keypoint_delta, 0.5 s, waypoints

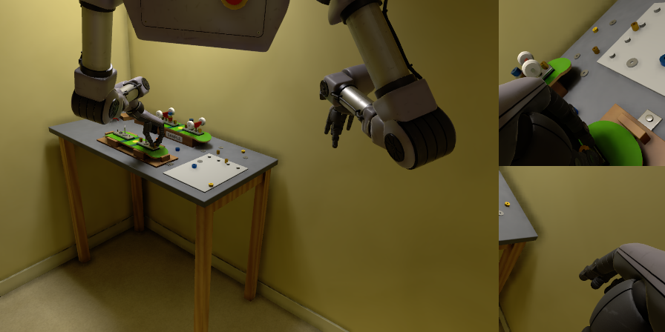R 285 343 979, 0 100 0, 9 0 100, 96, tips 15 -12 123, 26 105 124, 5 106 125, -16 106 122, -40 102 103. L -322 504 1208, 0 100 0, -75 0 -67, 3, tips 18 -38 123, 21 -56 125, 5 -57 125, -12 -43 56, -28 -40 51. Base. Camera 1348, 4 43 90, 100 -8 0

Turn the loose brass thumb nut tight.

R500500500 L501501500495500494507500504t501504500i500495500m500495500r500500500l500500500 B500500500
